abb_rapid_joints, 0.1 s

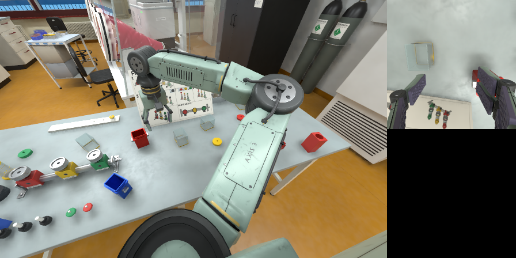R joints 58 110 -80 107 112 -93 41, 681 -11 152, -1 0 -100, -17 99 0, 81. Torso joints 618. Base. Head -17 46. Camera 233 -24 549, 67 -20 -72, -29 -96 0
MoveAbsJ [58.4,110.1,-80.2,107.0,112.3,-93.4,41.0], vmax, fine, tool0;
g_MoveTo 81.2;
Set_torso [617.9];
Set_base [0.0,0.0,0.0];
Set_head [-17.1,45.9];

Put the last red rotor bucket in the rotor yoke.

MoveAbsJ [50.2,110.3,-82.5,103.5,111.6,-92.0,43.9], vmax, fine, tool0;
Set_head [-17.0,45.9];
